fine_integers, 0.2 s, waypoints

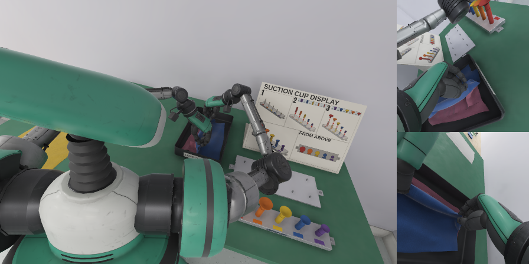R 608 -297 59, 15 -4 -99, 46 89 3, 0, tips 17 41 125, 21 58 125, 3 48 127, -13 48 121, -28 49 109. L 433 -237 60, 1 0 -100, 31 95 0, 0, tips 17 -47 122, 21 -62 124, 4 -51 126, -12 -53 121, -28 -55 109. Base. Camera -123 -148 619, 74 -10 -67, -4 -99 11
60850,-29680,5946,7054,29022,-126,0,1656,4102,12454,2101,5796,12473,335,4822,12662,-1278,4770,12113,-2788,4875,10940,43317,-23668,6005,4972,30954,14,0,1728,-4723,12181,2086,-6191,12403,429,-5052,12564,-1227,-5342,12136,-2778,-5476,10941,0,0,0

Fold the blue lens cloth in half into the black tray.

61200,-28852,5096,7058,29020,-236,46,1611,4928,12174,2148,5598,12402,406,4380,12453,-1272,4701,12201,-2780,4871,10940,43574,-22802,5162,4981,31025,12,97,1698,-5347,11902,2071,-6009,12348,409,-4663,12381,-1228,-5368,12135,-2774,-5472,10942,-21,-60,1
